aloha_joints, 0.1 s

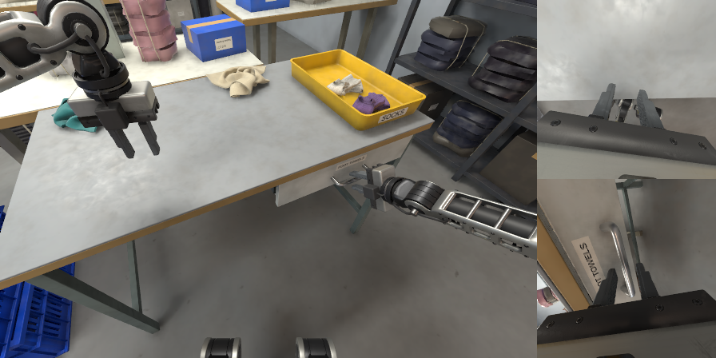R joints 41 53 -73 83 -145 11 -58, 562 -256 647, 74 35 -57, -52 -25 -82, 32. L joints 83 51 -76 100 -93 100 -121, 456 244 862, 0 0 -100, 19 -98 0, 36. Torso joints 289. Base. Head 0 49. Camera 118 0 1160, 66 0 -75, 0 -100 0
[1.455, 0.892, -1.325, 1.741, -1.616, 1.738, -2.109, 0.33, 0.722, 0.927, -1.280, 1.450, -2.538, 0.185, -1.007, 0.29, 0.289, 0.000, 0.000, 0.000, 0.000, 0.850]

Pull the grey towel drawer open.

[1.455, 0.892, -1.325, 1.741, -1.616, 1.738, -2.109, 0.33, 0.725, 0.929, -1.284, 1.449, -2.534, 0.182, -1.009, 0.00, 0.289, 0.000, 0.000, 0.000, -0.001, 0.853]
